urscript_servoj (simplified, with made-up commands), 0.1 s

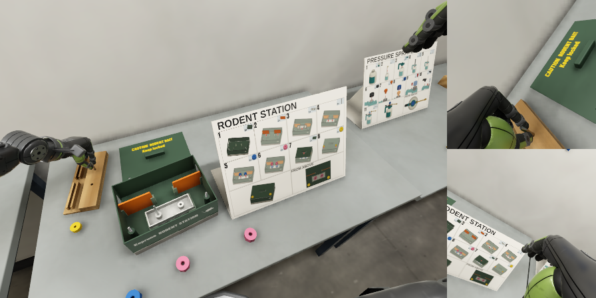R joints 15 99 37 118 104 -99 33, 318 -374 477, 0 0 -100, 100 0 0, 96, tips 15 -12 123, 21 106 124, 4 106 125, -13 107 122, -28 104 102. L joints 80 50 -106 73 79 -29 17, 604 323 59, 0 1 -100, -97 25 0, 0, tips 15 -36 125, 16 -55 126, 7 -44 74, -10 -40 66, -21 -39 59. Torso joints 460. Base. Camera 99 -16 626, 64 -13 -76, -20 -98 0
right: servoj([0.2534, 1.7274, 0.6483, 2.0521, 1.8185, -1.7220, 0.5789])
right: rq_move(0)
right: set_thumb([0.015, -0.012, 0.123])
right: set_index([0.021, 0.106, 0.124])
right: set_middle([0.004, 0.106, 0.125])
right: set_ring([-0.013, 0.107, 0.122])
right: set_little([-0.028, 0.104, 0.102])
left: servoj([1.4044, 0.8804, -1.8579, 1.2817, 1.3737, -0.5114, 0.3050])
left: rq_move(255)
left: set_thumb([0.015, -0.036, 0.125])
left: set_index([0.016, -0.055, 0.126])
left: set_middle([0.007, -0.044, 0.074])
left: set_ring([-0.010, -0.040, 0.066])
left: set_little([-0.021, -0.039, 0.059])
set_torso([0.460])
set_base([0.000, 0.000, 0.0000])

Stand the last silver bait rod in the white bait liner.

left: set_thumb([0.015, -0.042, 0.124])
left: set_index([0.017, -0.049, 0.124])
left: set_ring([-0.010, -0.040, 0.065])
set_base([0.000, 0.000, -0.0001])
